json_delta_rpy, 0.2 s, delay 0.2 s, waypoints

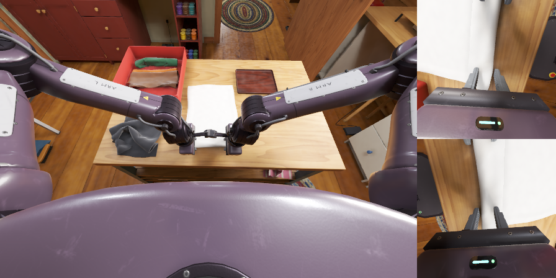R 376 -78 25, 27 14 -95, 96 0 28, 33. L 378 64 23, 27 -14 -95, -96 -1 -27, 35. Base. Head 0 63. Camera 98 0 604, 46 0 -89, 0 -100 0

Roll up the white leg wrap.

{"right": {"position": {"x": -0.9, "y": -0.2, "z": -4.7}, "rotation": {"roll": 0.0, "pitch": 0.1, "yaw": 0.0}, "grip": 0.25}, "left": {"position": {"x": 0.2, "y": -0.1, "z": -2.8}, "grip": 0.28}, "base": {"forward": 0.6, "left": -0.5, "turn_left": 0.0}, "head": {"pan": 0.8, "tilt": -0.2}}
